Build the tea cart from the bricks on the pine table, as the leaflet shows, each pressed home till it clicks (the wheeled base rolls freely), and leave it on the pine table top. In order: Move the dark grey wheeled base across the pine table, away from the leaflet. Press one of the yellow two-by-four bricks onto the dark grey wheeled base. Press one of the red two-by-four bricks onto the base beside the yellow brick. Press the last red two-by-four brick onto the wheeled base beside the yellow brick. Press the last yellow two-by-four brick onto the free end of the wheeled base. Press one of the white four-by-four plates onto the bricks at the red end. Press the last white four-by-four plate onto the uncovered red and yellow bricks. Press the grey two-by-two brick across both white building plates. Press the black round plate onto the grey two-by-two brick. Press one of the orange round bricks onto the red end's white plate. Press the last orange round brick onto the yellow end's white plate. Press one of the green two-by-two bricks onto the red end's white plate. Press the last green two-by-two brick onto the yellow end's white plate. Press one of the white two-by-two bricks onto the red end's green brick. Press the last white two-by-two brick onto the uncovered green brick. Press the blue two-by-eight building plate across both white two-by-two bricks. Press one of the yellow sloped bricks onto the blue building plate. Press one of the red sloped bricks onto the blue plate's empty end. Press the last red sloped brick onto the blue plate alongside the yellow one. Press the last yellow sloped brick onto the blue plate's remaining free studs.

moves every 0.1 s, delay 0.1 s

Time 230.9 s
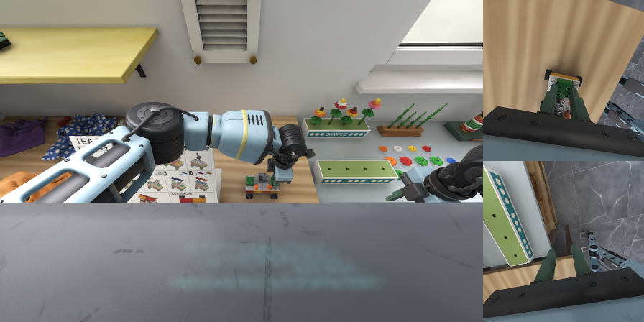C557 R610614287499600500500500400030e646544220 L533635318500600499499499400025e459559307 E500557

hold
hold
L500501500500500500510
hold
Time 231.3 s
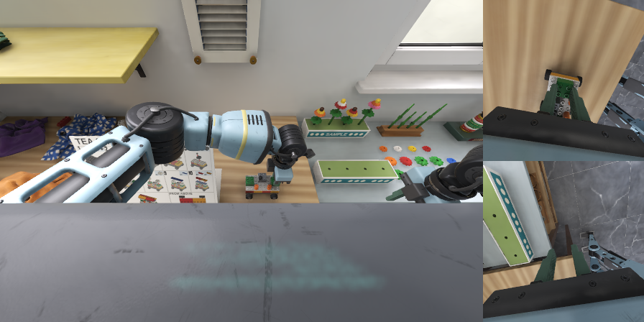C557 R610614287499600500500500400030e646544220 L533635318500600499499499400025e459559307 E500557

hold
hold
L500498500
L500490500
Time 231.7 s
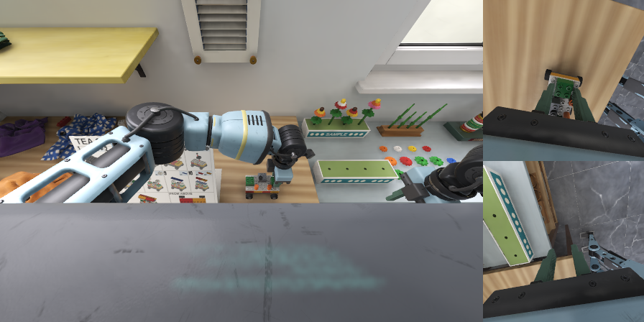C557 R610614287499600500500500400030e646544220 L533635318500600499499499400035e459559307 E500557

L500479500
L500462500500499500500
L498448500500498500500
L487445497500496501500
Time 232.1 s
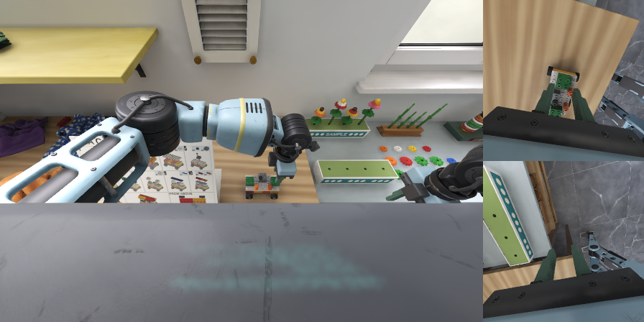C557 R610614287499600500500500400030e646544220 L533623318500600500500500400035e457554308 E500557

L473451493500495501500
L457471489500495500500e455478507
L443490486500494500500
L437504485499494500500
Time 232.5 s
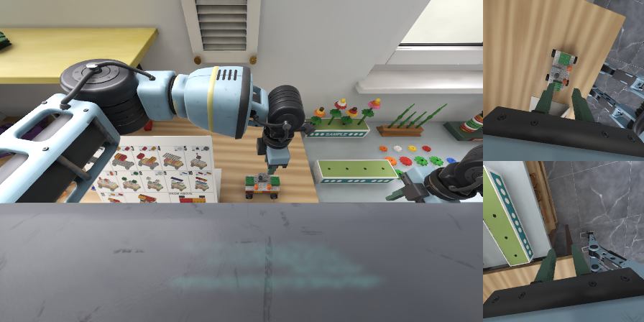C557 R610614287499600500500500400030e646544220 L519606315500600501507501400035e445542312 E500557

L436509484499494500500
L437511484499495501500
L436511484499495501500
L436511484499494500500
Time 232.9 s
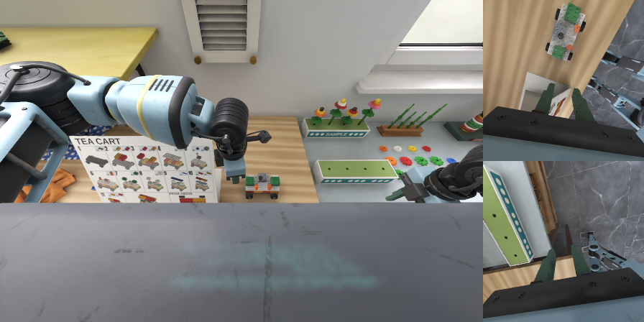C557 R610614287499600500500500400030e646544220 L492609308500600500515500401035e419542310 E500557

L437511483499494500500e440500473
L438510483500495501500
L438509484500495501500
L438511484499494501500
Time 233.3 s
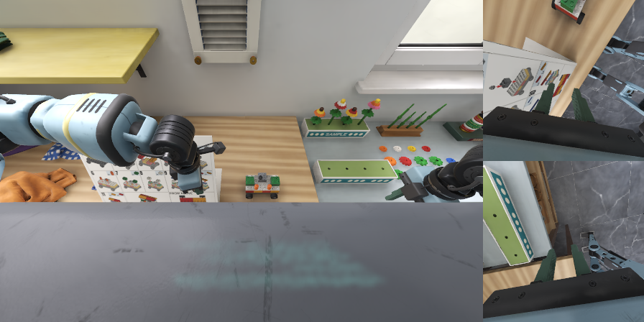C557 R610614287499600500500500400030e646544221 L465614302500600500523500403035e392543299 E500557

L437510485499494500500
L437509486500494500500e450499440
L437510488500495501500e457498437
L437510492500495501500e464500434
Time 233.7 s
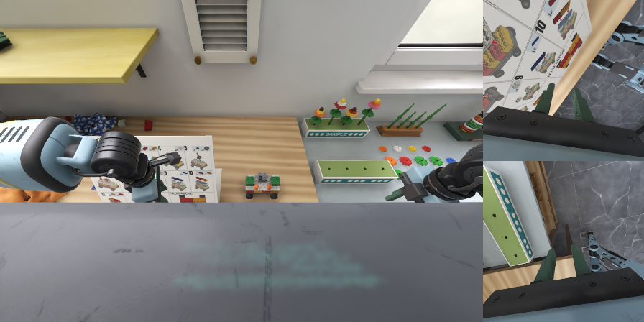C557 R610614287499600500500500400030e646544221 L438618296501600500531500405035e369544276 E500557

L436510495500494500500e472500432
L436509497500494500500
L436509499500494501500
L436510500500494501500
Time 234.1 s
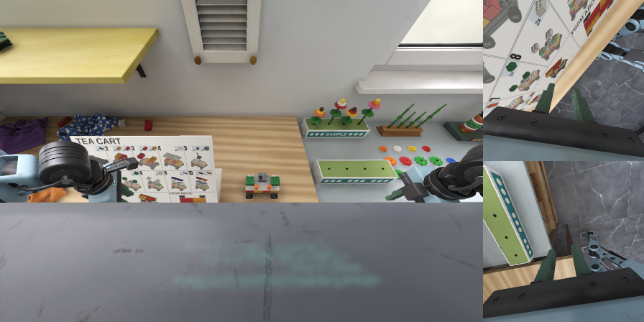C557 R610614287499600500500500400030e646544221 L411622294501600500539500408035e356544248 E500557

L436510501500495501500
L435510500500495500500
L435510500500494500500
L436509500500494501500e500501480
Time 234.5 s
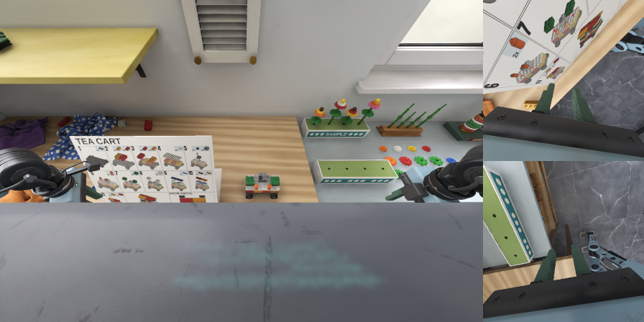C557 R610614287499600500500500400030e646544221 L383627294501600500547499412035e354544229 E500557

L436509500500495501500e500502487
L436509500500495501500e499501493
L436508501501494500500
L437512500500494500500
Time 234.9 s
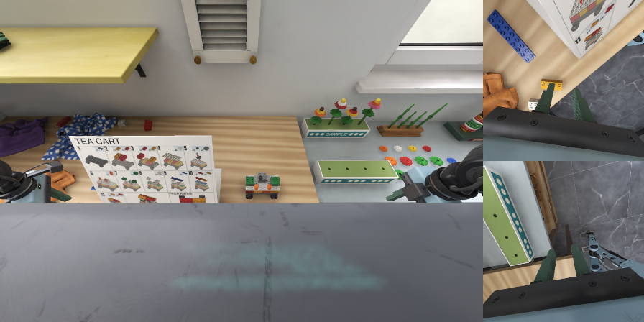C557 R610614287499600500500500400030e646544220 L355630294500600500554500416035e354544223 E500557

L438514499500495501500
L443522499500495501500
L451529498500495501500
L467528499500495501500
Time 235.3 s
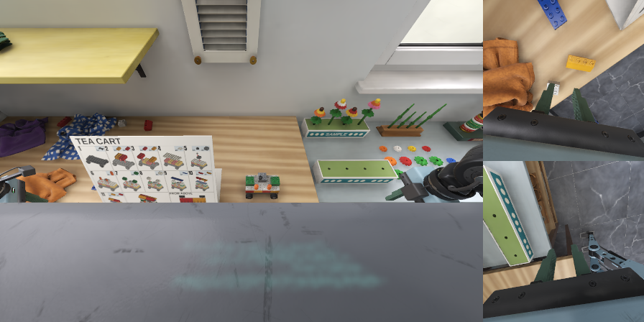C557 R610614287499600500500500400030e646544221 L330638294501600500561500420035e354544230 E500557

L482521500500496501500
L494512500
hold
hold
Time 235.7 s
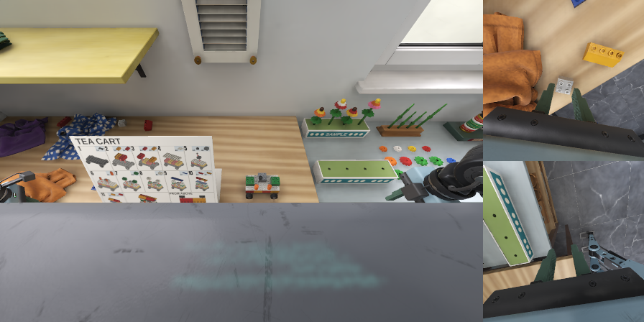C557 R610614287499600500500500400030e646544221 L323646294500600500564500423035e354546239 E500557

L500500500
hold
hold
hold
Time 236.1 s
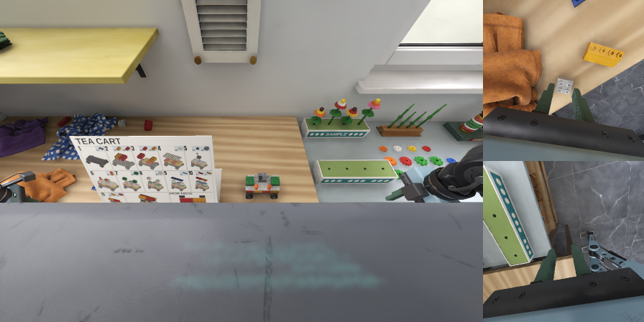C557 R610614287499600500500500400030e646544221 L323646294500600500564500423035e354546239 E500557

L500505499500500500495
L500510499
L500510499
L500507500
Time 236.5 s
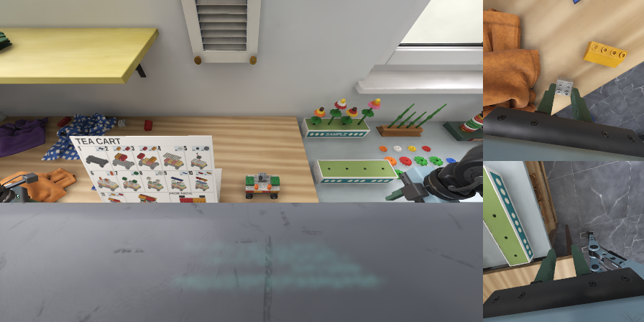C557 R610614287499600500500500400030e646544221 L323649294500600500564500423030e355547240 E500557

L501504500
hold
hold
hold
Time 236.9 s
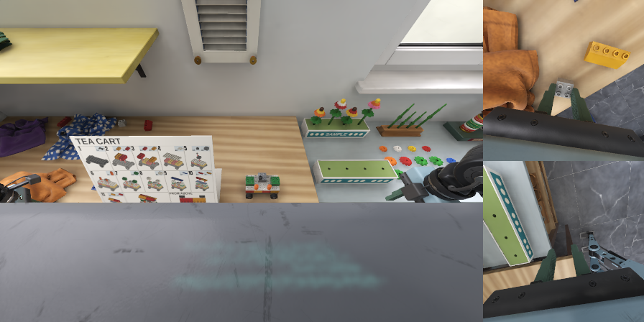C557 R610614287499600500500500400030e646544221 L323650294500600500564500423030e355548241 E500557

L500500500500500500480
hold
hold
hold
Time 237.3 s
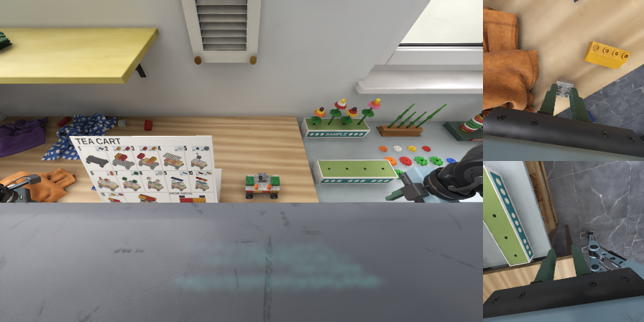C557 R610614287499600500500500400030e646544221 L323650294500600500564500423025e355548241 E500557

L500495500
L500486500
L500470500
L500452500500501500500
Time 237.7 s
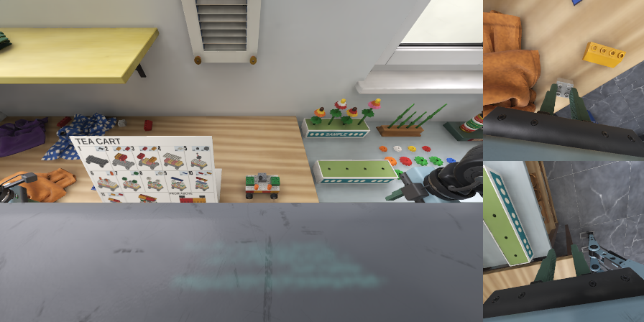C557 R610614287499600500500500400030e646544221 L323646293500600500564500423025e354547239 E500557

L500439500500503500500
L501435500500505500500
L512439500499506499500
L531448501499506499500e502499475
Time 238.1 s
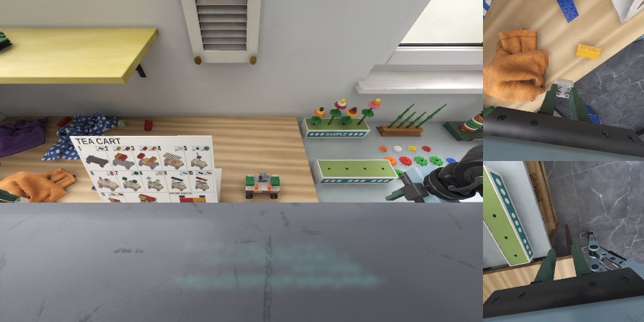C557 R610614287499600500500500400030e646544221 L323620294499600501560501420025e354543227 E500557

L549463500499506500500e502503478
L562479500500506500500
L567490500500506499500
L570496500499506499500
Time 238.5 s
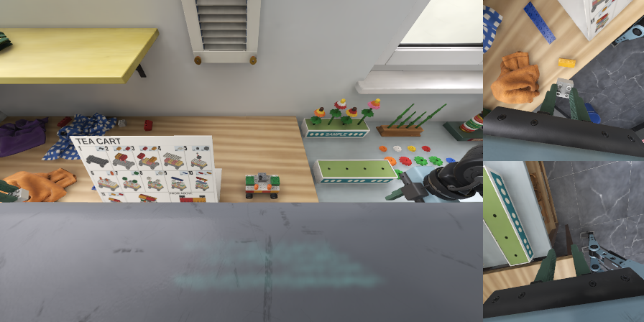C557 R610614287499600500500500400030e646544221 L345606294499600501553501415025e354543217 E500557

L570497500499506499500e500501504
L571497500500506499500e499502510
L571498499500506499500e498501516
L570495500500506499500e497498524
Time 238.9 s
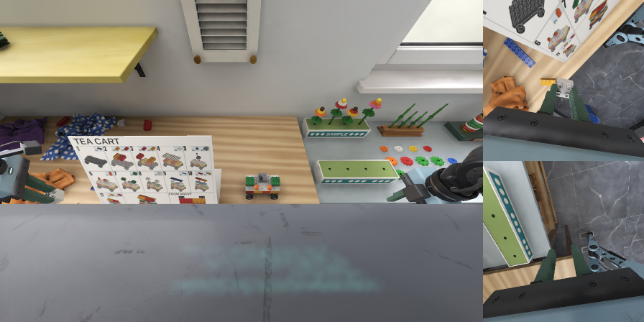C557 R610614287499600500500500400030e646544220 L374604293499600501545501411025e354542217 E500557

L570499500499506498500
L570497502499506498500
L570497504499506499500
L569496509500507499500
